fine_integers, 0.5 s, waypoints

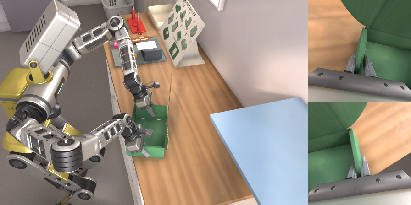R 494 -145 832, 47 -1 -88, -2 -100 0, 9. L 499 89 838, 47 -3 -88, -3 -100 2, 22. Base. Camera 567 -842 1817, -5 71 -70, 100 9 2
49420,-14486,83152,30454,-293,7582,911,49939,8924,83792,30219,-397,7568,2240,0,0,0

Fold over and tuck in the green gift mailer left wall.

49451,-14739,83162,30451,-266,7582,0,50013,9322,83288,30438,-413,7579,628,-1,1,-3
